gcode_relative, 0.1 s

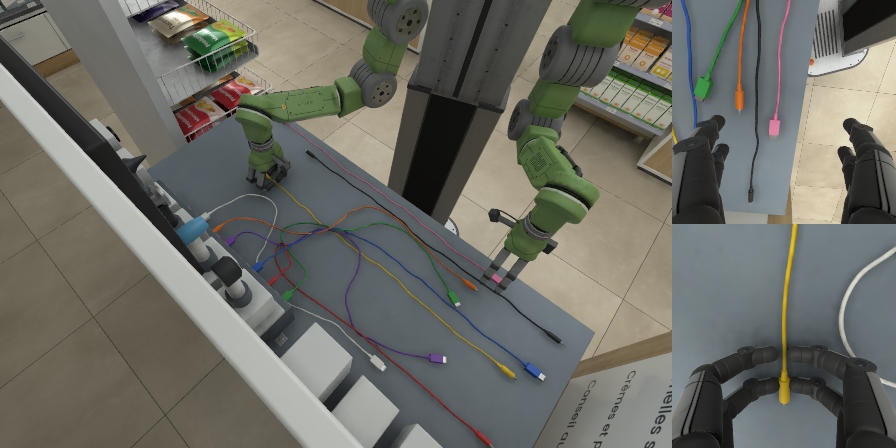R 312 -407 -3, 0 0 -100, 96 -28 0, 7, tips 19 -12 130, 18 11 130, -18 12 131, -18 -12 131. L 350 238 68, 0 0 -100, -96 26 0, 126, tips 18 74 147, 18 -74 147, -18 -74 147, -18 74 147. Base. Camera 835 13 821, -48 -20 -85, -39 92 1

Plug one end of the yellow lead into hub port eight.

T1 G91 G1 X0.0 Y0.0 Z0.0 A0.0 B0.0 C0.0 S0.0
T1 M100 (thumb) 0.0 1.3 0.0
T1 M100 (index) 0.0 -1.5 0.0
